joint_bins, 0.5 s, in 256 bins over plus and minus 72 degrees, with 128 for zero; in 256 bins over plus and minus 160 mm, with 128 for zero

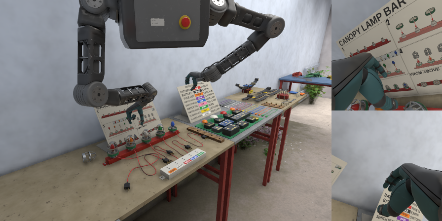R joints -35 82 -37 135 -71 -55 122, 318 -273 327, 57 10 -82, 80 15 58, 42, tips 15 18 124, 24 75 126, 6 75 125, -10 40 66. L joints -17 14 -50 106 141 94 -78, 253 101 152, -3 0 -100, -63 -78 2, 40, tips 15 -7 125, 15 -81 125, 6 -44 74, -10 -41 65. Torso joints 670. Base. Camera -821 251 588, 90 -28 -32, -31 -95 -2

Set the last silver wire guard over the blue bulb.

128 128 128 128 128 128 128 111 128 128 128 128 128 128 128 128 128 128 128 128 113 159 138 157 138 121 107 105 128 132 128 128 120 128 128 128 130 128 128 130 128 128 128 128
